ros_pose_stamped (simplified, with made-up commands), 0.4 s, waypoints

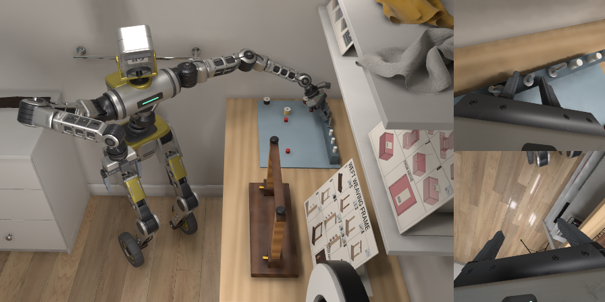R 376 -275 272, 0 0 -100, 0 100 0, 110. L 422 762 83, 63 24 -74, 35 -94 0, 42. Base. Camera 1466 -664 1437, -58 45 -68, 62 79 0
right_pose: {position: {x: 0.3757, y: -0.2753, z: 0.2723}, orientation: {x: 0.001, y: 1.000, z: 0.000, w: 0.001}}
right_gripper: {position: 0.1100}
left_pose: {position: {x: 0.4220, y: 0.7624, z: 0.0834}, orientation: {x: -0.918, y: -0.166, z: -0.355, w: 0.065}}
left_gripper: {position: 0.0415}
base: {forward: 0.0000, left: 0.0000, turn_left: 0.000}

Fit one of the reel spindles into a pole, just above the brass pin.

right_pose: {position: {x: 0.3757, y: -0.2753, z: 0.2724}, orientation: {x: 0.001, y: 1.000, z: 0.000, w: 0.000}}
left_pose: {position: {x: 0.4231, y: 0.7629, z: 0.0809}, orientation: {x: -0.918, y: -0.169, z: -0.353, w: 0.064}}
base: {forward: 0.0005, left: 0.0000, turn_left: 0.000}
